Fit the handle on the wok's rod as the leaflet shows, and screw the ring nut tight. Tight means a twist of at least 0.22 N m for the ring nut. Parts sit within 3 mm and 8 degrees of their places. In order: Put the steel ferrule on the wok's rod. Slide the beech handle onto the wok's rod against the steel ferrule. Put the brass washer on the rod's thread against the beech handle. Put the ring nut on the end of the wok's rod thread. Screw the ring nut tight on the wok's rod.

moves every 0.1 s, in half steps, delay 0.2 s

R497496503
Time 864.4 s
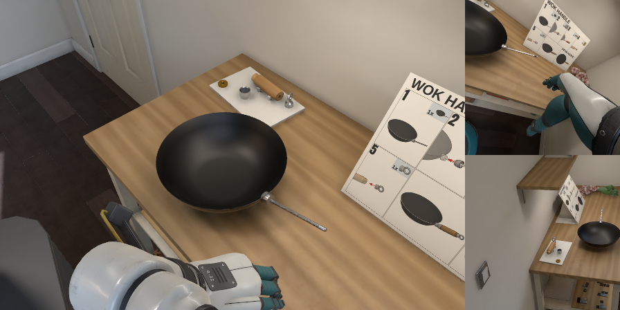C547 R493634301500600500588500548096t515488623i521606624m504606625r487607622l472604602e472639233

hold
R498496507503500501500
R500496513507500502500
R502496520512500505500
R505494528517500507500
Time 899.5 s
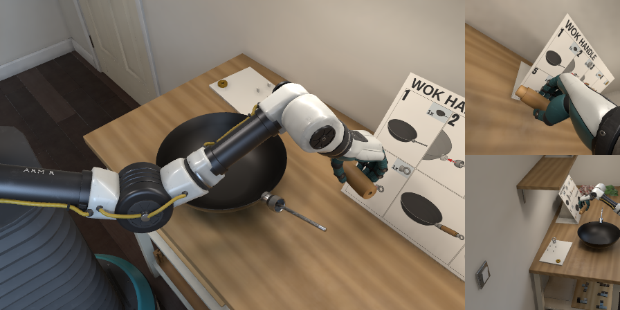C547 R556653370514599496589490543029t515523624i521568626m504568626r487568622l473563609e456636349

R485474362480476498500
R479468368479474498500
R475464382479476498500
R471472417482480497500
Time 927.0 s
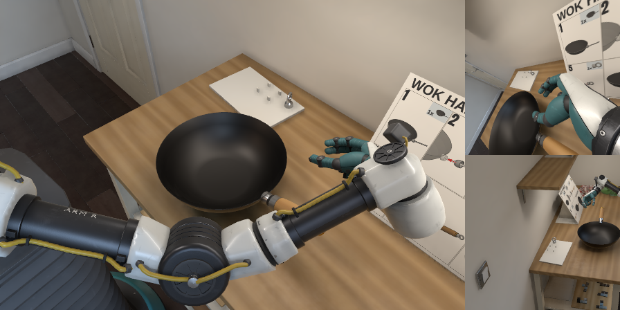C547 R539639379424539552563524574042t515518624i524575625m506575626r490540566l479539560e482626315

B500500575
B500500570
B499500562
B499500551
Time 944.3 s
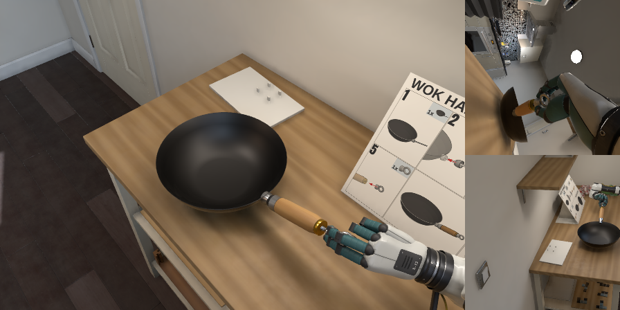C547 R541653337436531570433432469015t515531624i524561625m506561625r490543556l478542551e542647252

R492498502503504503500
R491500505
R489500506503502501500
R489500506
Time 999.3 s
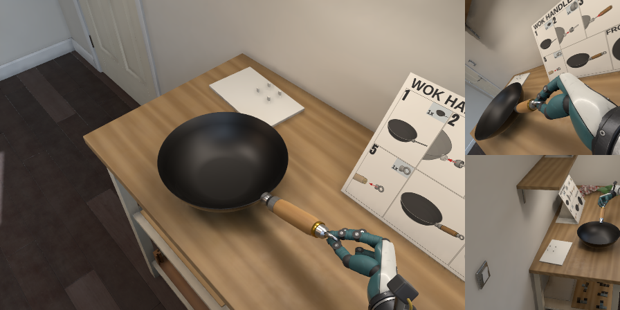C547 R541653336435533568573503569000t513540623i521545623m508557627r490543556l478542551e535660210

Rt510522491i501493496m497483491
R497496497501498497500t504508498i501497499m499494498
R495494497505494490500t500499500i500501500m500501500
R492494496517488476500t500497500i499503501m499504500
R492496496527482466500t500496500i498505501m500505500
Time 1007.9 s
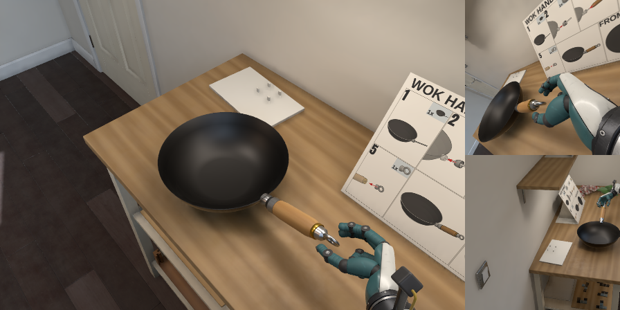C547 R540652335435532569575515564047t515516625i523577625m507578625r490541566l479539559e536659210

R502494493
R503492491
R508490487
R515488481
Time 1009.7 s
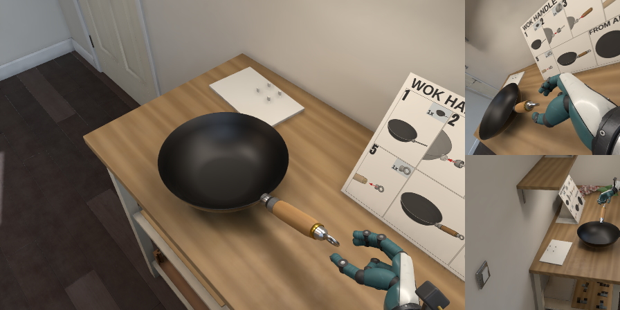C547 R544650329435532569575515564048t515516625i523578626m507578625r490541566l479539559e547642200

Rt501479497i498519497m498522499r497555552l495542547
Rm498516499r498564530l491561531
Rm499508499l494552507
Rr501519498l499526495
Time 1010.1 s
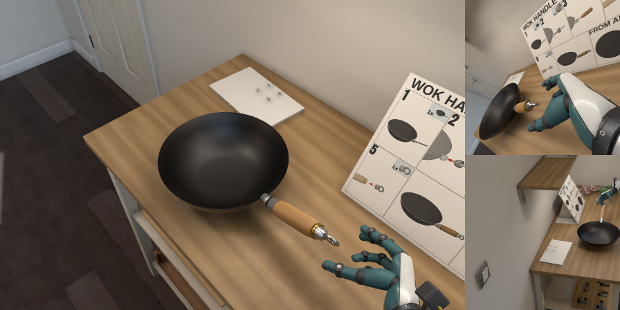C547 R544650329435532569575515565095t515492624i521603625m505601626r487575622l476560606e547642200

Rr500507499l501511495
R494496502501500497500t500517502i500486501m500489500r500489500l501480504
R491496505506496492500t500519502i500485501m500488500r500489500l500492504
R485496511513492483500i500487500m500488500r500489500l500494503
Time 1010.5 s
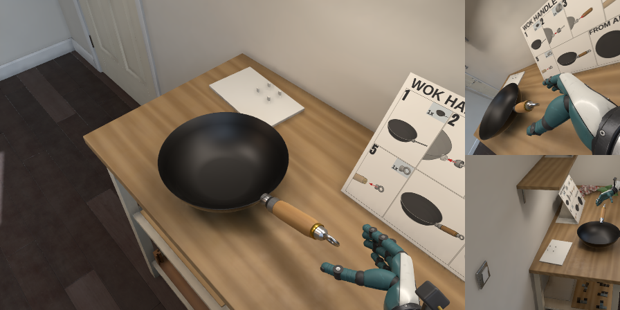C547 R544650329435532569575515564096t515489623i521605624m504606625r487606622l473601604e547642200

R478496517522488470500t500512500i500489500m500488500r500489500l500493500
R473498521530484461500t499512500i500488500m500488500r500489500l500487500
R471498522531482459500t500513500i500488500m500488500r500489500
R474498519530484463500t500511500i500488500m500488500r500489500l500497500
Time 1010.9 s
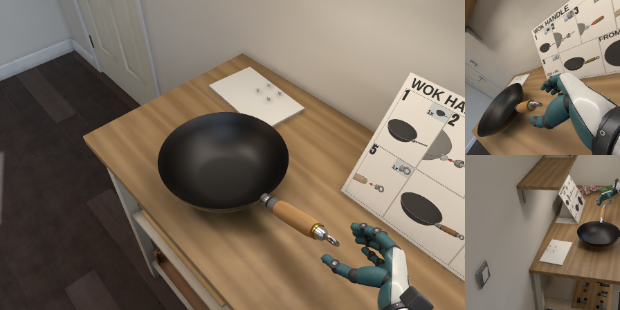C547 R542650331436534568572498569064t515509625i521586625m504590625r487589622l473584610e543649202

R480496515522488472500t500502500i500495500m500488500r500488500l500496500
R486496509515492481500t500502500i500495500m500495500r500495500
Rt500502500m500495500r500495499
Rt500507499i500495500m500500499
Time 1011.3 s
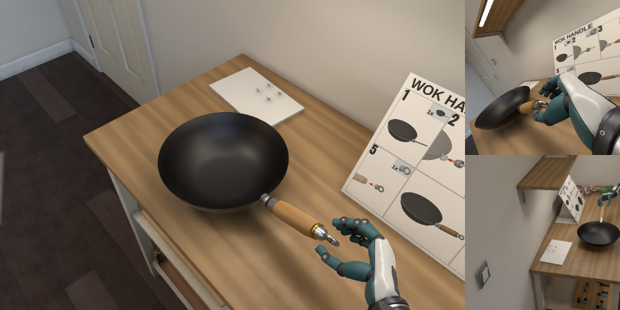C547 R538650334437536568561470573039t515520625i521574625m504575625r487575622l472576609e537657206

Rt500502500i500499500m500498500
Rm500499500r500499500
Rt500503500i500495500m500496500r500496500l500495500
R496498501t500505500i500495500m500495500
R496498501498500501500i500495500m500495500r500496500l500495500
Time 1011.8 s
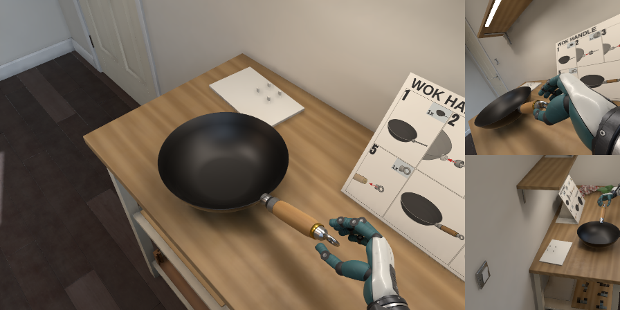C547 R537650335437537568560467573033t515523624i521571625m504572625r487572621l472574609e537657207

Rt500504500i500494500m500496500r500496500l500495500
R498496501t500504500m500495500r500496500l500495500
Rt500504500i500494500m500495500r500496500l500495500
Rt500504500i500494500m500495500r500496500l500495500
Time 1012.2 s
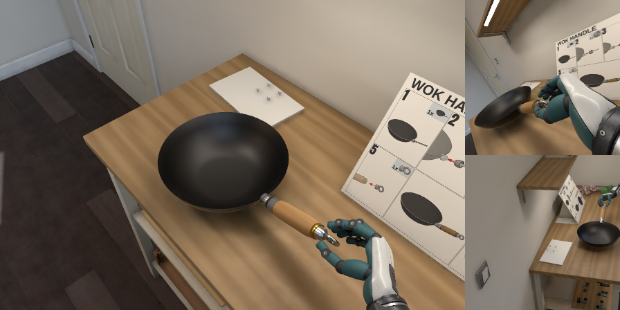C547 R537650335437537568560468573023t515528624i521565626m504567625r488568621l472568609e537657207

Rt500504500i500494500m500495500r500496500l500495500
Rt500504500i500494500m500495500r500496500l501495500
Rt500505500i500494500m500495500r500496500l501495500
Rt500505500i500494500m500495500r500496500l500495500
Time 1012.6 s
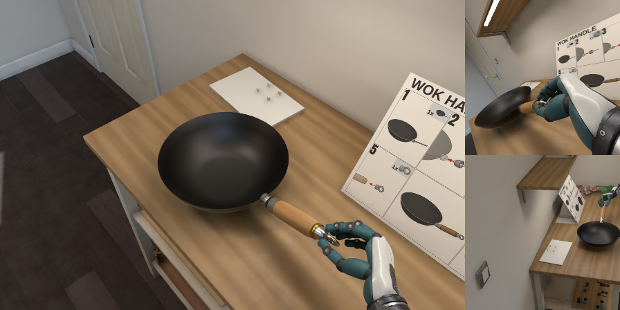C547 R537650335437537568560468573012t515533624i521558626m504561625r488562621l472562609e537657207

Rt500505500m500495500r500496500l500495500
Rt499500500i500498499m500495500r500496500l500496500
Rt500505498i499494498m500499499r500492500l500494500
Rt502517493i499488495m500498498r500490500l500495500
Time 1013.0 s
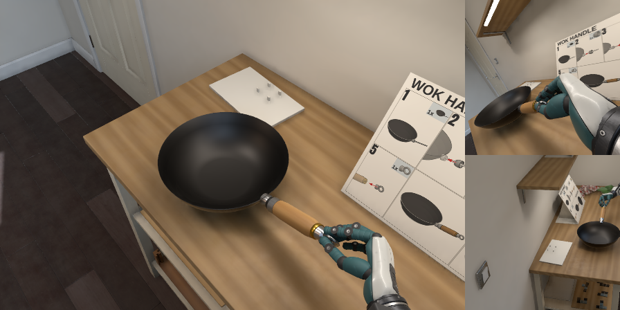C547 R537650335437537568560468573002t515537625i521553626m504555625r487558621l472556609e537657207

Rt503529487i498483493m500495497r500495499
Rt504534484i498482492m500494497r501494497
R498498501497502505500r502492496
R498498501491506511500i497487493m501493496r502492496
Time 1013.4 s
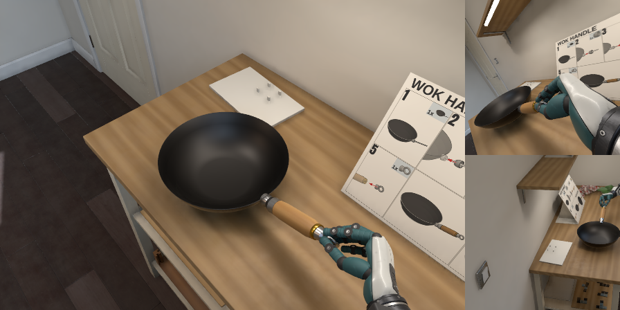C547 R537650335437537568560468573000t515537624i522550625m504553624r486553623l472550609e537657207

R499496503487508519500t506531485i498487494m501492496r502491496
R499496503484510522500
R499498504482510523500t507529486i498490495m501489495
R499498503482510523500
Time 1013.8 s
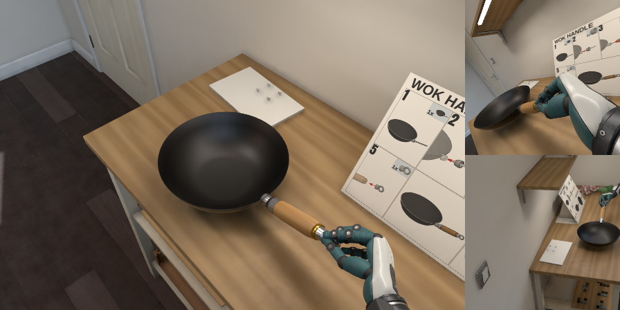C547 R538650335437537568564474573000t513540624i521542622m503555625r486557623l472549609e536658207

R499498504482510523500
R499498503483510524500t509530486
R499498503485508519500
R499498503t510531485r503488495
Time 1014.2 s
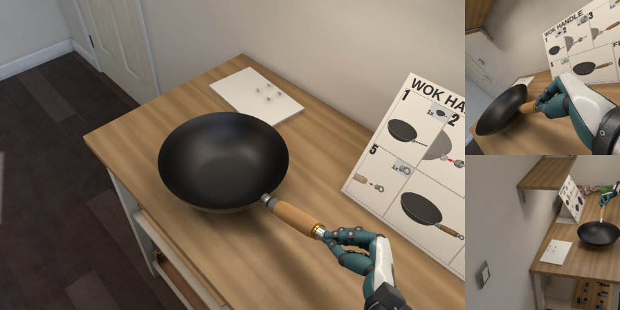C547 R538649335436535569571492570000t511540624i521541622m503555625r486557623l472549609e535660209

R499498503496502506500i498491495
Rt511531485
Rr502488494
hold
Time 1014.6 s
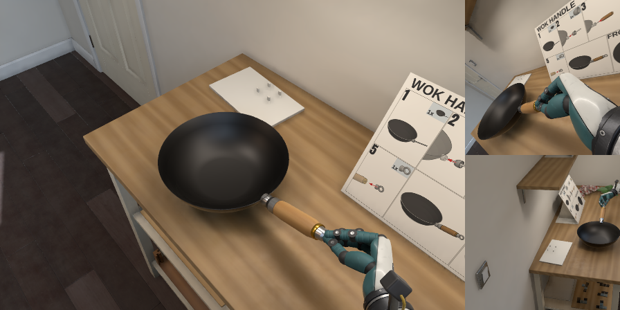C547 R538649335436534569574501568000t511539624i521541622m503555625r487558624l472549609e535660210

R497498503492502509500t512531485
R499500503487506517500r501489495
R499498503480510523500
R499498504481512525500t513531485r501489495
R499498504479512526500
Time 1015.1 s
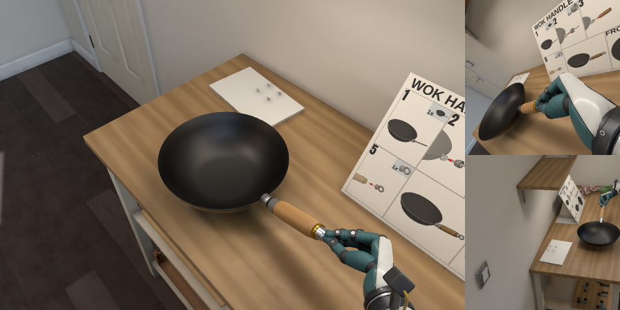C547 R539649336436534569575508566000t511539624i521541622m503555625r487558623l472549609e535660211

R499500504481510525500
R497498503487506517500
R497498503493504511500
Rt515533485
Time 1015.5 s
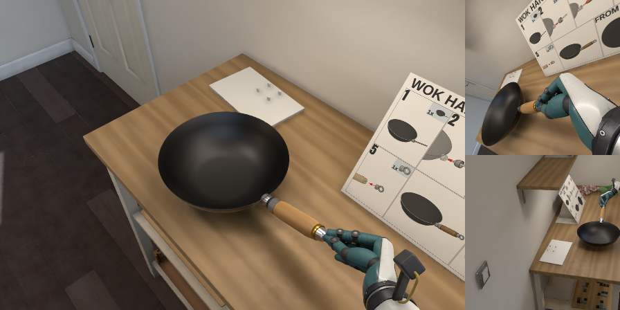C547 R539650336436532569577527558000t511538624i520540622m503555625r486560623l472549609e535661215

R496498501499500503500
hold
hold
R497498503494502508500
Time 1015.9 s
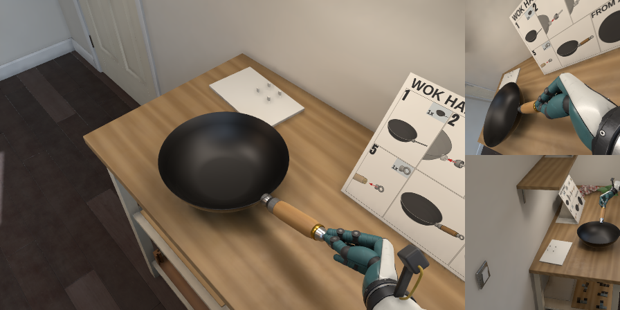C547 R539650336436532570577531556000t511537625i520540622m503555625r486560623l472549609e535661215

R499498503490506514500t516533484
R499496504487508517500
R499496504487508517500
R499496503485506518500r502487494
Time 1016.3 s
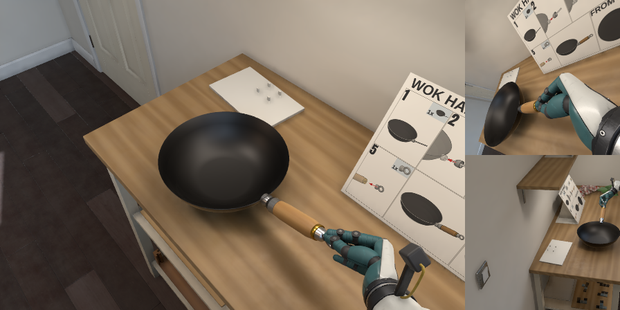C547 R539650336435531570576533556000t512537625i520539621m503555625r486560623l472549609e536661216

R499498503487506517500
R498498501491506511500t517534484
Rt508535483m501490496r502491497
R496498501497500503500
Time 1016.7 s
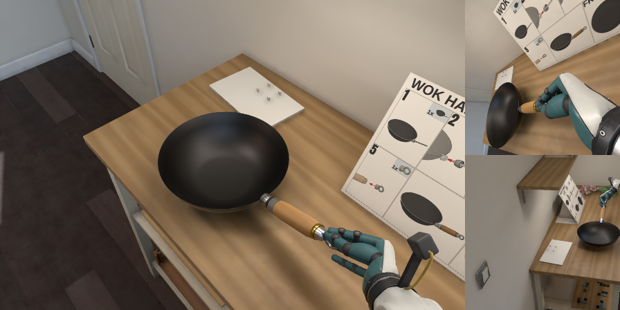C547 R540649336436531570574547548000t511537625i520539621m503555625r486561623l472549609e536660219

hold
hold
Rt510534484r501489496
Rt505518494i500498499m501495498r501494498
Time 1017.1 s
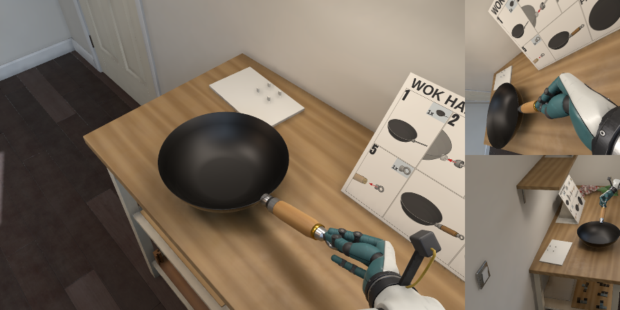C547 R540649336436531570574549546000t510538624i520537620m503554625r487562624l472549609e536660220

R497496503t501500500i500499500m500499500r500499500
Rt501498500i500502501m500502500r500502500l500502500
R499496503t501496500i501504501m500505500r500504500l499504500
R499496503t503492500i501515502m500508500r500509499l499514501
R501494502t505481500i503534505m500521500r501514498l500524500
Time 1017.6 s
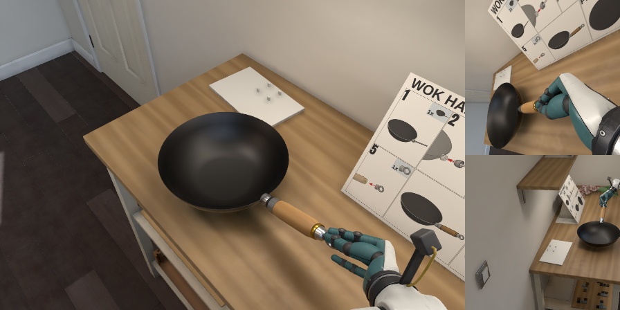C547 R540649336436531570574549546000t508536625i520537620m503554625r487563624l472549609e536660220

R500494500t505481500i502533505m500522500r501514498l500523500
R501494497t504488500i501532502m500515500r501508498
R502492493i499514500r500502499l501509499
R505492488i499505500l501505500
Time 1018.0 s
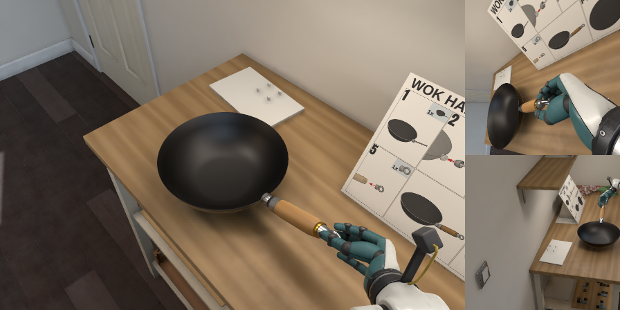C547 R540649337435530570573550546024t511524625i522558624m503568625r487574623l471567610e537660220

R513486483t501500500
R526478477
R542466480
R557454488
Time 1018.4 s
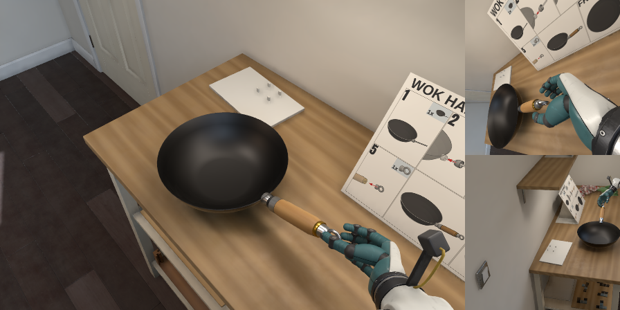C547 R542648335435530570573550546047t514516625i521578625m503578625r487579621l472580609e540656216

R560450498
R551456502
R530470503
R513486500
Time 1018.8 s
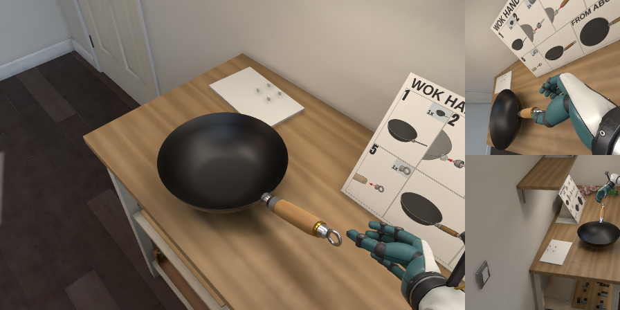C547 R552641332435530570573550546047t515516625i521577625m503578625r487579621l472580609e552638209

hold
hold
R496496501
hold
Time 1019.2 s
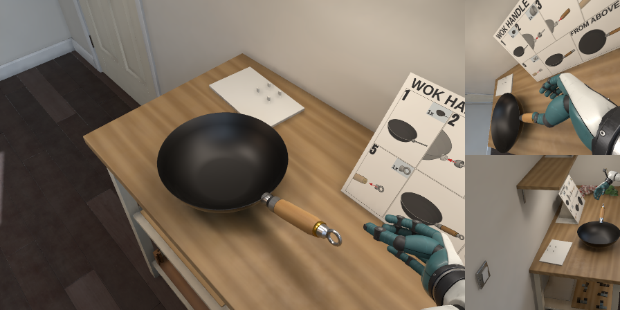C547 R556638332435531570573550546047t515516625i521577625m503578625r487579621l472580609e554634209

hold
hold
hold
hold
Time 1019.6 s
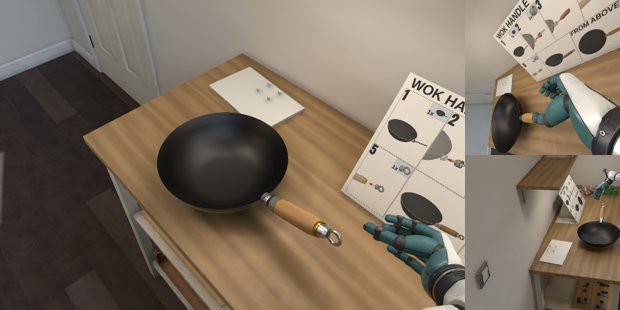C547 R556637332435530570573550546047t515516625i521577625m503578625r487579621l472580609e554634210

hold
hold
hold
hold
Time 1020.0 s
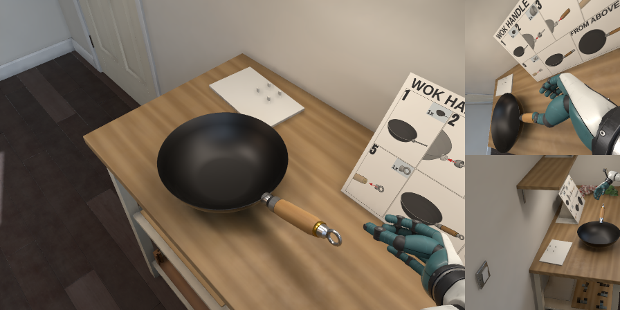C547 R556637332435530570573550546047t515516625i521577625m503578625r487579621l472580609e554634210

hold
hold
